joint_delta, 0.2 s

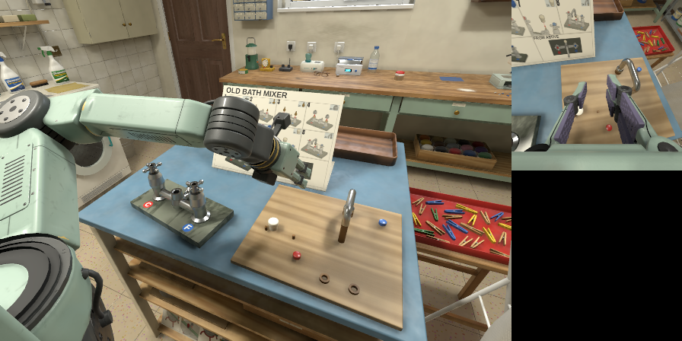R joints -57 108 67 138 104 75 -81, 665 -143 188, 67 -21 -71, -21 -97 8, 33. Torso joints 617. Base. Camera 216 -256 508, 76 35 -56, 40 -92 -4

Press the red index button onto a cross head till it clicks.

R567503514462376547571500 T501 B500500500
